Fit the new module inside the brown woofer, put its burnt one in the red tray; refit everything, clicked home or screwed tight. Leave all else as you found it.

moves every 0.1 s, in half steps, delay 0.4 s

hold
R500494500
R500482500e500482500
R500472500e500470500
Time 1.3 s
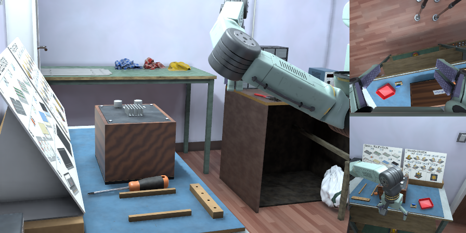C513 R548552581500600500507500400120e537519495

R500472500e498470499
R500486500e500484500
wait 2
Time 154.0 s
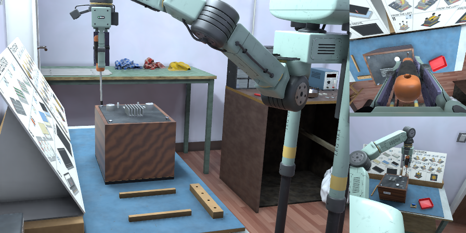C513 R451531553500600500474500596029e527502517

R500502500500390500500e498502499
R500502500498390499500
R500502500501388498500e503492504
R500502500500390500500
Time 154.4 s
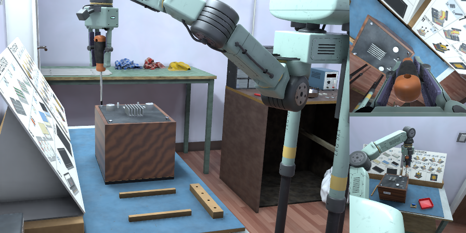C513 R451531554500600501411500546029e527502516

R500502500500398500500e505488503
R499502502498434499500
R499502502498476499500
R500502500
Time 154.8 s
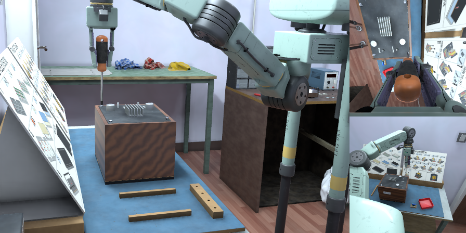C513 R451531554500600501409500458029e528500517

hold
hold
R500496500501510498500
R500490500501526498500
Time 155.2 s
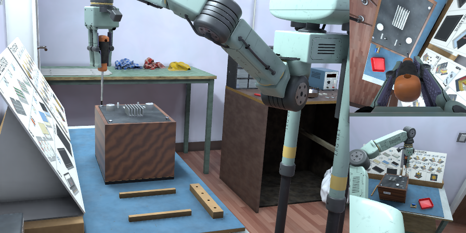C513 R451531554500600500425500433029e529499517

R500490500500558500500
R500496500500588500500
R500500500500602500500
R500500500500606500500
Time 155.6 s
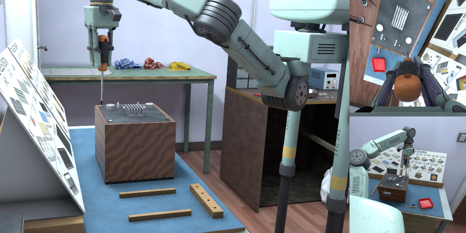C513 R451531554500600501422500437029e528499517

R500498500500608500500
R500500500500606500500
R499500497500606500500
R498500499500604500500
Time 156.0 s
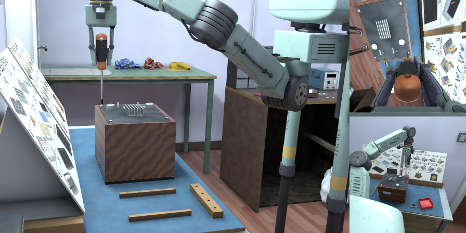C513 R451530554500600500400500505029e526503517

R500500500500602500500
R500500500500606500500
R500500500500606500500
R500500500500608500500e496506500
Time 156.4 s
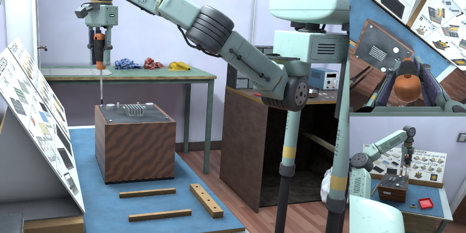C513 R451530553501600500426500567029e524506516

R499500502500604500500
R499498502500604500500e502498501
R498500499500606500500
R500500500500606500500e503498499
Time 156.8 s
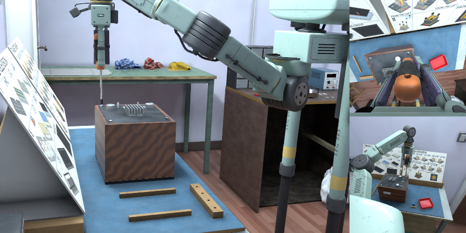C513 R451530553500600500495500600029e522509516

R499500502500604500500
R500498500500606500500e502498501
R500500500501606498500
R500500500500606500500e500498500
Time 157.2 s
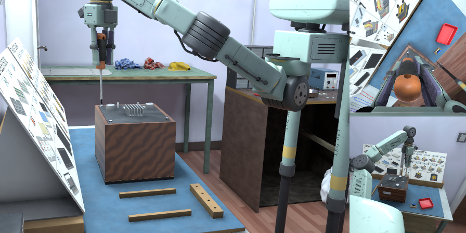C513 R451530553500600499566500575029e522510516

R499500502500604500500
R502498501500604500500e501498498
R502500501500604500500e501498498
R500500500500600500500
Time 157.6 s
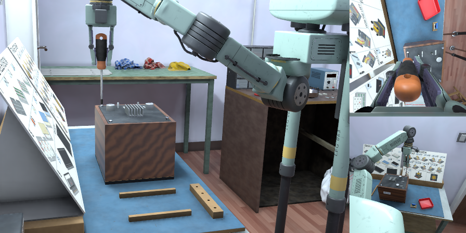C513 R451530554500600500600500506029e522510516

R500506500500578500500e499506497
R500510500500542500500
R500506500500478500500
R500502500500422500500
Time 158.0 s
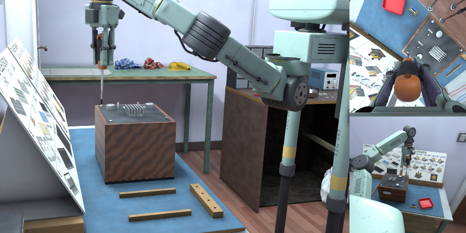C513 R451530554499600500576500435029e522510516

R498502499500394500500
R498502499500388500500
R498502499500388500500
R501502498500390500500
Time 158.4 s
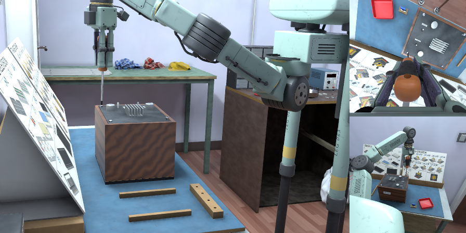C513 R451531554499600500575500434029e522510515

R501502498500390500500
R501502498500390500500
R500502500498388499500
R500502500498390499500
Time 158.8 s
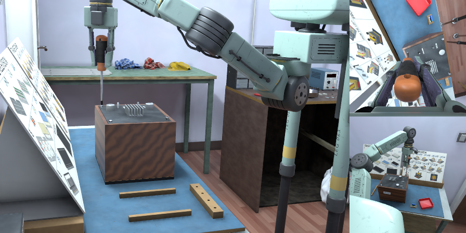C513 R451531554500600500600500501029e524507516

R500502500498390499500e504494502
R501502498500388500500
R501502498500388500500e496504498
R501502498500390500500
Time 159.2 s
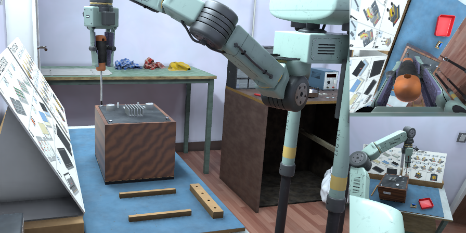C513 R451531554500600500561500579029e527502517

R500502500498388499500e497504501
R500502500498390499500e496504500
R500502500500390500500
R500502500500390500500e501502498
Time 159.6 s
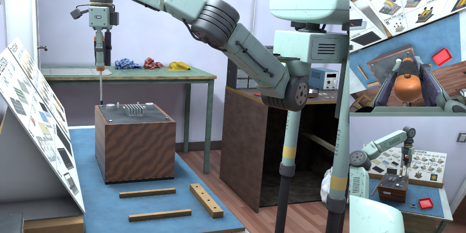C513 R451531554500600500493500600029e527502517

R500502500500390500500
R500502500500388500500e497508496
R500502500500388500500
R500502500500392500500
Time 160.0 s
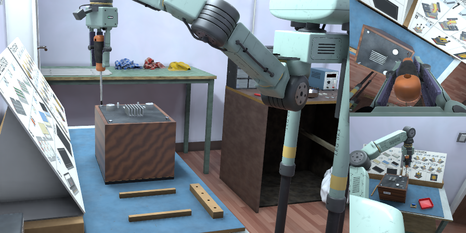C513 R451531554500600500423500564029e527501517

R500502500501390498500e508484506
R500502500498394499500e503492504
R499502502498432499500
hold
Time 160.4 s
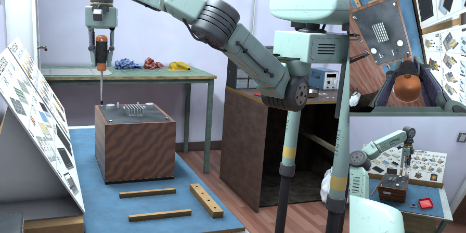C513 R451531554500600501401500488029e527502516

hold
hold
R500496500501510498500
R500490500500526500500
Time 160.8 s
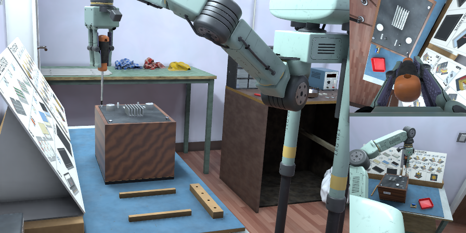C513 R451531554500600500425500433029e528499517

R501490498500558500500
R501496498500588500500
R500500500500604500500
R500500500500604500500
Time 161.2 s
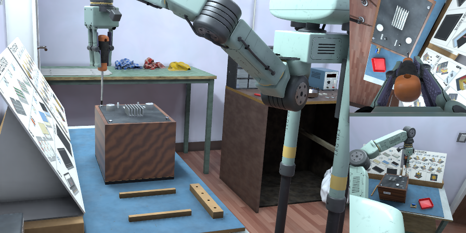C513 R451530554500600500420500440029e528500517

R500498500500604500500
R500500500500606500500
R498500499500604500500
R500500500500608500500
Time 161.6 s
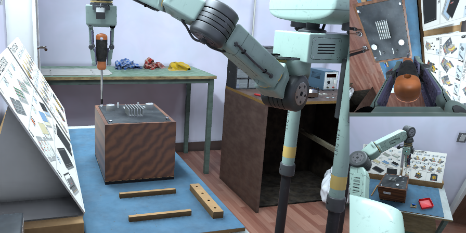C513 R451530554500600500400500505029e526503516

R500500500500604500500
R500500500500606500500
R498500499500604500500
R498500499500608500500e496504503
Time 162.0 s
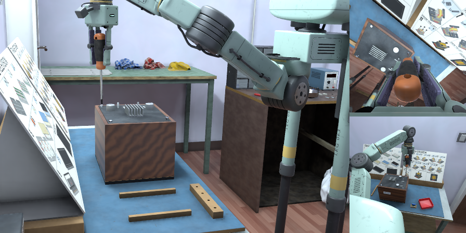C513 R451530553500600500432500574029e524507516

R499500502500604500500
R499498502500606500500e502498501
R499498502500606500500
R500498500500604500500e503498499
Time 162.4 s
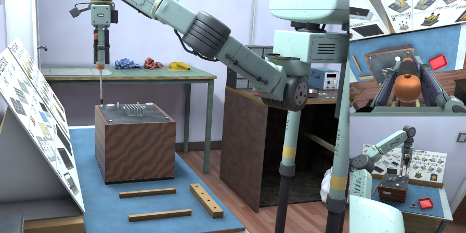C513 R451530553500600500495500600029e522509516

R500500500500606500500
R500500500500604500500e503500499
R499500502500606500500
R500500500500604500500e503498499
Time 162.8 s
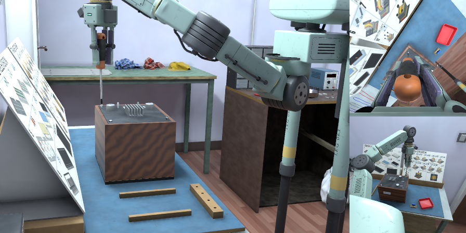C513 R451530554500600500567500575029e522509516

R500500500500604500500
R500500500500606500500e501498498
R501500503500604500500
R502500501500602500500e500500500
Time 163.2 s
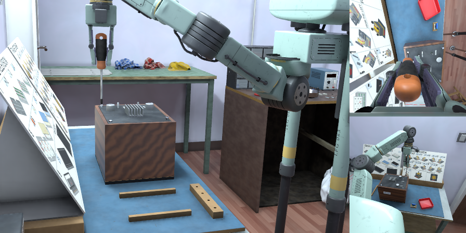C513 R451530554500600499600500507029e522510516

R500506500500576500500
R500508500500544500500
R500508500500480500500
R500504500500422500500
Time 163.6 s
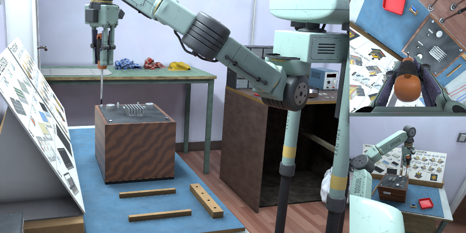C513 R451530554499600500576500435029e522510516

R498502499500394500500
R498502499500390500500
R498502499500390500500
R501502498500390500500
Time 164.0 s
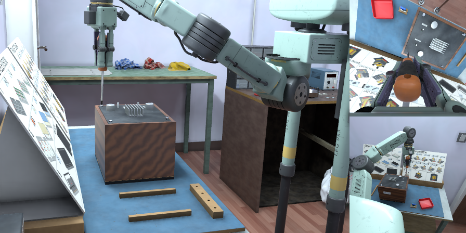C513 R451531554499600500569500428029e522511515

R501502498500390500500
R501502498500388500500
R500502500498390499500
R500502500498388499500
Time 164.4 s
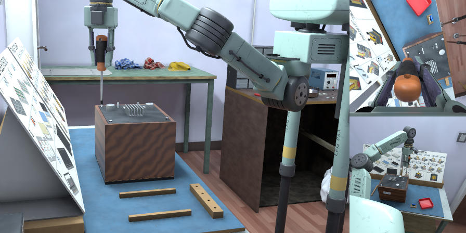C513 R451531554500600500600500500029e524507516

R500502500500390500500e502494501
R501502498500390500500
R501502498500390500500e498502499
R500502500498390499500
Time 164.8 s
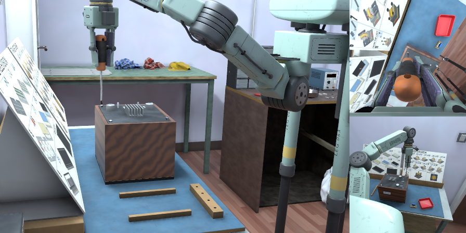C513 R451531554500600500568500574029e526503517

R500502500498390499500e500502500
R500502500500392500500e497504496
R501502498500388500500
R500502500500388500500e499504497
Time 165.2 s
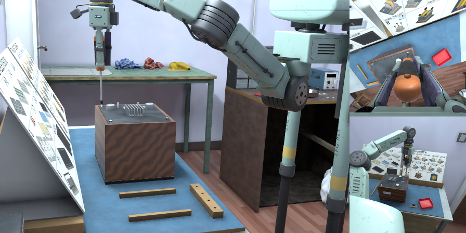C513 R451531554500600500493500600029e527502517

R500502500498390499500
R500502500500390500500e496506498
R500502500500390500500
R500502500500388500500
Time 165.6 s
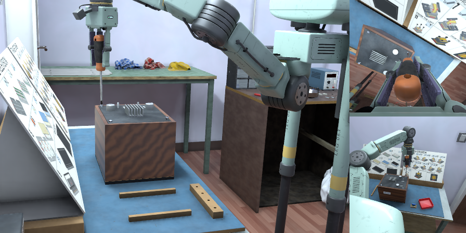C513 R451531553500600501423500563029e527501517

R500502500500390500500e507486504
R500502500498396499500e504494502
R500502500498434499500
hold
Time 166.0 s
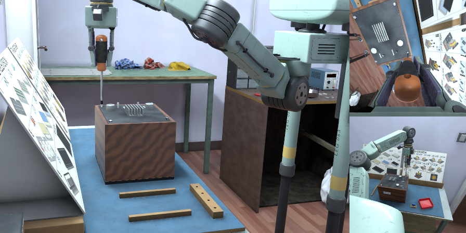C513 R451531554500600501403500477029e528500517

R500502500500496500500
hold
hold
R500496500501512498500
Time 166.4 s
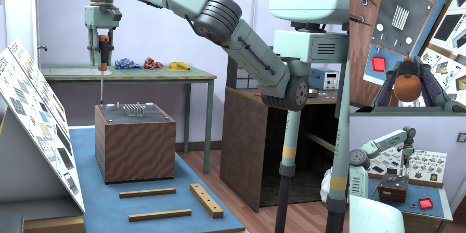C513 R451531554499600500425500434029e529499517

R500490500501526498500
R500490500500558500500
R500496500499588502500
R500500500500604500500
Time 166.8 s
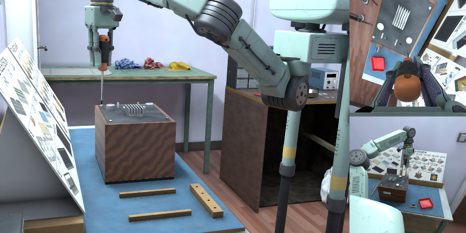C513 R451531554500600501424500435029e529499517

R500500500498606499500
R500500500500606500500
R500500500500604500500
R499500497500604500500
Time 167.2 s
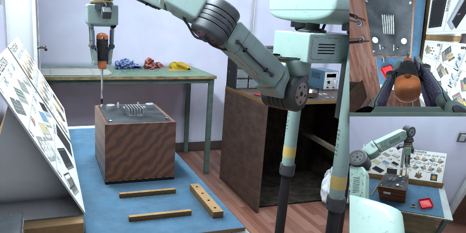C513 R451530554500600501401500486029e527502517

R498498499500606500500
R498500499500606500500
R500500500500606500500
R500500500500606500500
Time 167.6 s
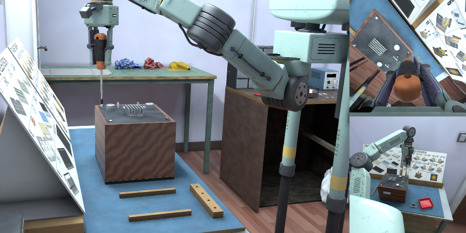C513 R451530554500600500420500560029e524506516

R500498500500604500500e497504501
R499500502500604500500e502498501
R499500502500606500500
R500500500500604500500e500500500
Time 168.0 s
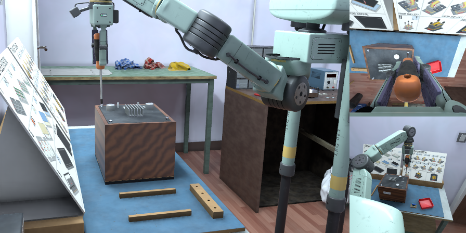C513 R451530553500600500485500599029e522509516

R500500500500606500500
R500498500500606500500e502498501
R499498502500606500500
R500500500500604500500e500498500
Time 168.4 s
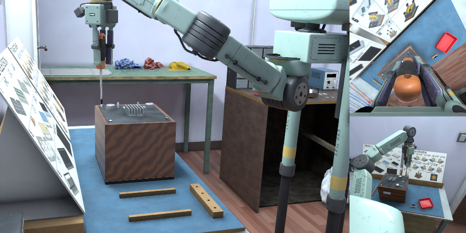C513 R451530554500600500550500586029e522509516

R500500500500608500500
R500500500500604500500e501498498
R499500502501606498500
R502500501500604500500e500498500
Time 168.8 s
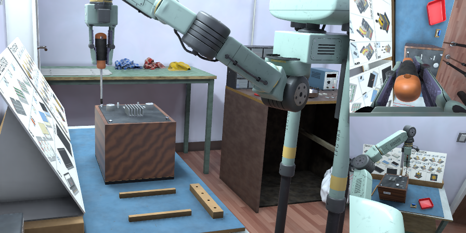C513 R451530554500600499599500516029e522510516

R502500501500602500500
R500504500500578500500e502502496
R499510502500544500500
R500508500500480500500
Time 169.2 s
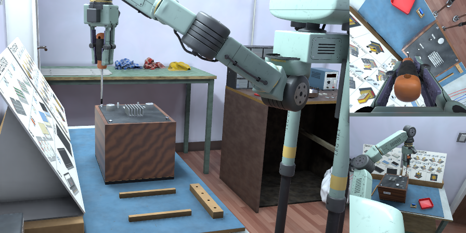C513 R451530554500600500582500443029e522510516

R500502500500422500500
R498502499500394500500
R498502499500390500500
R499502497500388500500
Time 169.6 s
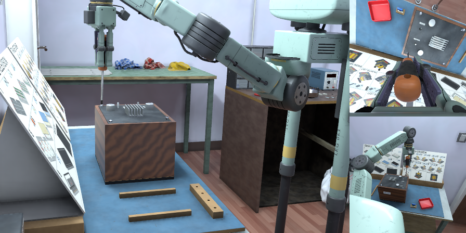C513 R451531554500600500557500418029e522510515

R501502498500388500500
R501502498500390500500
R500502500500390500500
R500502500498390499500
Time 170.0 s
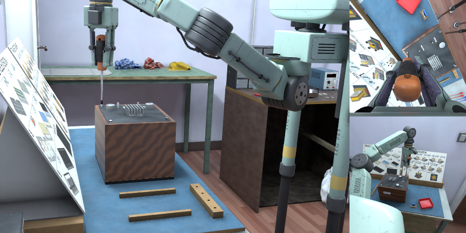C513 R451531554500600500600500490029e524507516

R500502500498388499500e506488505
R501502498498388499500e504496502
R501502498500388500500e502498501
R501502498500388500500e498504499
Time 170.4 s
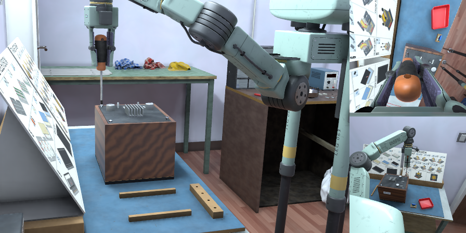C513 R451531554500600500582500557029e526504516

R500502500498388499500
R500502500498390499500e500498500
R500502500500390500500e499502497
R501502498500390500500e501500498
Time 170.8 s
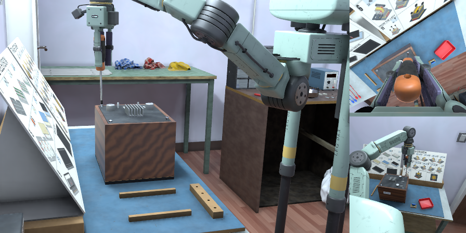C513 R451531553500600500513500599029e527502517

R500502500500388500500e498504499
R502502501498388499500
R500502500500386500500e498502499
R500502500500388500500
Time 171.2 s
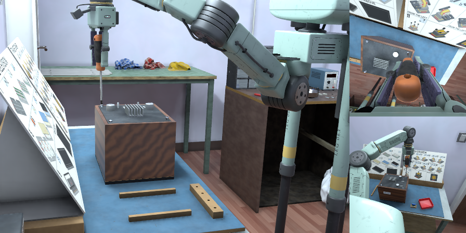C513 R451531553500600500437500578029e527502517

R500502500500392500500e504492502
R500502500498390499500
R500502500500396500500e501492503
R500502500500432500500
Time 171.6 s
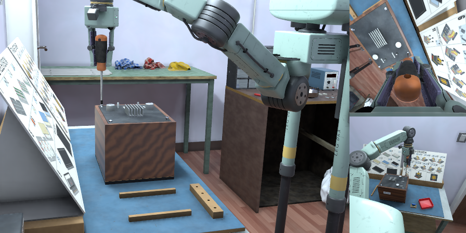C513 R451531554500600501400500507029e527502517

hold
hold
hold
R498496499501510498500
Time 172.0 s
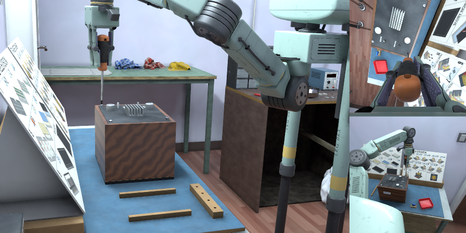C513 R451531554499600501425500434029e529500517

R498492499501526498500
R500492500500558500500
R502494501499588502500
R502498501500602500500
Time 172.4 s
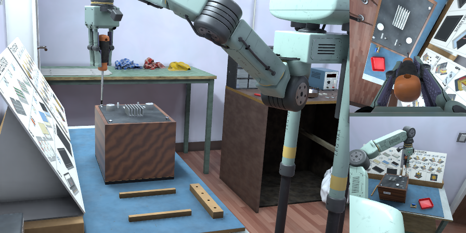C513 R451531554499600501425500434029e529500517

R500500500498606499500
R498500499498604499500
R500498500500606500500
R501500498500608500500
